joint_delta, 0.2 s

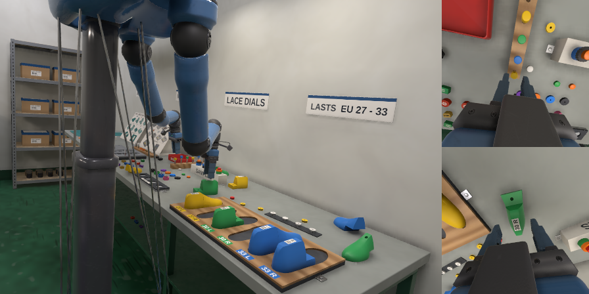R joints -45 21 82 0 -103 -118, 423 124 99, -1 0 -100, 30 95 0, 64. L joints 46 39 54 6 -87 -46, 512 629 110, 14 0 -99, 0 -100 0, 28. Torso joints 796. Base. Camera -360 -992 436, 59 79 -15, 80 -59 9

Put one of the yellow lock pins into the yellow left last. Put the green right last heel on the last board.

R499499489497512500500 L500499502500499501500 B500500500
